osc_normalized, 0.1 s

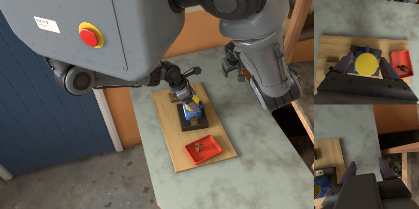R 542 -177 184, 45 6 -89, 61 -75 25, 67. L 360 -65 129, 25 -40 -88, -84 -54 0, 79. Base. Camera -368 -335 998, 56 35 -75, 44 -89 -9

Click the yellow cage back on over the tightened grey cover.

[0.000, 0.000, 0.000, 0.000, 0.000, 0.000, -0.43, -0.002, 0.009, 0.081, 0.000, 0.000, 0.000, -0.69, 0.000, 0.000, 0.000]
